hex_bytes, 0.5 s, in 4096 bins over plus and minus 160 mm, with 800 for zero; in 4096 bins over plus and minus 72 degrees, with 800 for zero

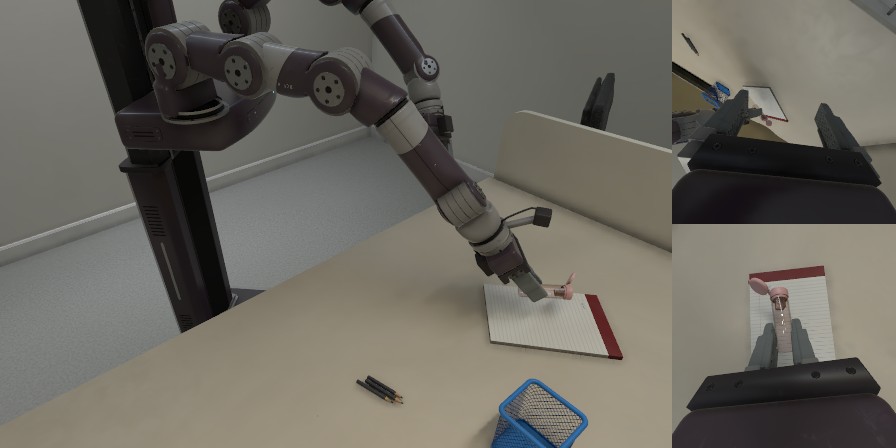R 338 536 570, 65 75 -12, -12 -5 -99, 23. L 212 446 850, 14 81 -57, 64 37 68, 94. Camera 604, -2 56 83, 100 3 0

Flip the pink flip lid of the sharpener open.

76E80A8FD8057FB80DFF1800800800800800800000
